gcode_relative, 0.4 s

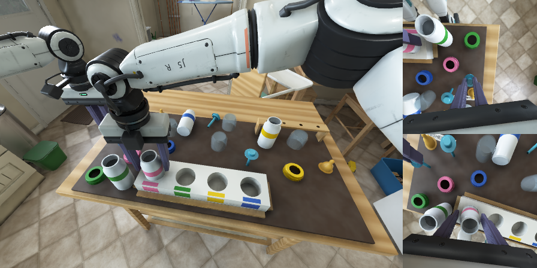R 390 135 941, 0 0 -100, 1 -100 0, 67. L 523 298 945, 0 0 -100, -1 100 0, 17. Base. Head 0 46. Camera 151 0 1310, 70 0 -72, 0 -100 0

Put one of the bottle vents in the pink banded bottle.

T1 G91 G1 X0.6 Y0.0 Z24.0
T2 G91 G1 X0.0 Y0.0 Z0.0 A0.0 B0.0 C0.0 S9.3
